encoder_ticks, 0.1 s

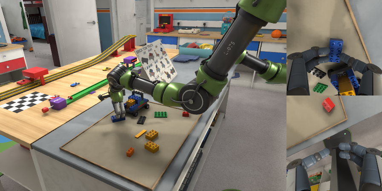R joints -36 -16 132 27 -86 140, 303 2 118, 0 0 -100, -14 -99 0, 21, tips 0 -19 130, 12 18 131, -12 18 131. L joints 6 18 78 22 -62 145, 642 239 30, 0 0 -100, 90 -43 0, 21, tips 0 20 129, 12 -18 131, -12 -18 130. Torso joints 616. Base. Camera -46 802 533, 62 -67 -41, -74 -67 -3
1638,1872,3545,2358,1066,3638,21,0,-19,130,12,18,131,-12,18,131,2112,2258,2935,2300,1338,3693,21,0,20,129,12,-18,131,-12,-18,130,616,0,0,2048

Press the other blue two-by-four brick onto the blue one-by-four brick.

1637,1872,3545,2358,1066,3638,21,0,-20,130,12,19,131,-12,18,131,2112,2257,2927,2302,1347,3688,21,0,20,129,12,-19,131,-12,-18,130,616,0,0,2048
